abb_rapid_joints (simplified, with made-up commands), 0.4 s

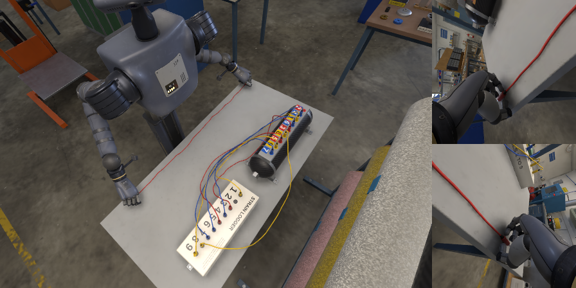R joints -66 -4 29 120 35 -16 -45, 103 -422 -2, 2 -42 -91, 100 0 2, 10, tips 17 29 106, 18 65 107, 7 43 74, -10 40 66, -21 39 60. L joints -56 -1 46 110 66 -29 -74, 98 519 -2, 2 42 -91, -100 1 -2, 10, tips 17 -29 106, 18 -64 107, 6 -43 74, -10 -40 66, -22 -39 60. Torso joints 818. Base. Camera 661 -359 978, -38 37 -85, 78 63 -8
T_ROB_R: MoveAbsJ [-65.5,-4.3,28.8,120.5,34.8,-16.2,-45.4], v10, fine, tool0;
T_ROB_R: g_MoveTo 10.2;
T_ROB_R: Set_thumb [16.8,28.9,105.7];
T_ROB_R: Set_index [17.6,65.2,106.8];
T_ROB_R: Set_middle [6.5,43.2,74.4];
T_ROB_R: Set_ring [-10.0,40.1,66.1];
T_ROB_R: Set_little [-21.5,39.1,59.8];
T_ROB_L: MoveAbsJ [-56.2,-0.5,46.0,110.2,66.1,-29.0,-73.9], v10, fine, tool0;
T_ROB_L: g_MoveTo 10.1;
T_ROB_L: Set_thumb [17.1,-28.7,106.0];
T_ROB_L: Set_index [17.6,-64.3,107.2];
T_ROB_L: Set_middle [6.3,-43.3,74.2];
T_ROB_L: Set_ring [-10.2,-40.3,65.8];
T_ROB_L: Set_little [-21.7,-39.2,59.7];
Set_torso [818.5];
Set_base [0.0,0.0,0.0];

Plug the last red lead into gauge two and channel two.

T_ROB_R: MoveAbsJ [-65.8,-3.6,28.2,120.4,32.8,-15.9,-43.0], v10, fine, tool0;
T_ROB_R: g_MoveTo 3.8;
T_ROB_R: Set_thumb [17.9,33.1,104.8];
T_ROB_R: Set_index [18.5,61.9,105.9];
T_ROB_R: Set_middle [6.6,43.2,68.8];
T_ROB_R: Set_ring [-9.9,40.1,61.1];
T_ROB_R: Set_little [-20.5,39.6,56.0];
T_ROB_L: MoveAbsJ [-56.1,-0.6,45.9,110.0,66.1,-28.9,-74.1], v10, fine, tool0;
T_ROB_L: g_MoveTo 1.3;
T_ROB_L: Set_thumb [17.5,-34.3,106.5];
T_ROB_L: Set_index [18.0,-58.2,107.5];
T_ROB_L: Set_middle [6.3,-43.4,74.4];
T_ROB_L: Set_ring [-10.3,-40.2,65.7];
T_ROB_L: Set_little [-21.4,-39.3,59.8];
